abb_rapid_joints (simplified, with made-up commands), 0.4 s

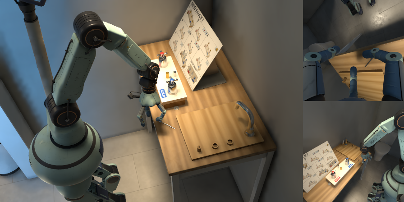R joints -9 19 127 -27 42 1, 329 -22 87, -14 -32 -94, 84 46 -28, 58, tips 0 -46 146, 28 16 135, -28 16 135. Torso joints 292. Base. Camera 169 -987 1323, 12 65 -75, 96 -28 -9
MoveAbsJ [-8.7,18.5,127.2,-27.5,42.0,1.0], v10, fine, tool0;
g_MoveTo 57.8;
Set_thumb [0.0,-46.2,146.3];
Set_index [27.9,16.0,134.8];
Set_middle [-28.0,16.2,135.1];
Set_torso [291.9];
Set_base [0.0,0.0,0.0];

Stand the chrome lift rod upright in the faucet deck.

MoveAbsJ [-2.2,22.0,122.3,-7.6,32.9,-29.9], v200, fine, tool0;
g_MoveTo 24.5;
Set_thumb [0.0,-27.5,132.8];
Set_index [13.1,7.3,132.8];
Set_middle [-13.2,7.7,132.8];
Set_base [0.1,0.0,0.0];
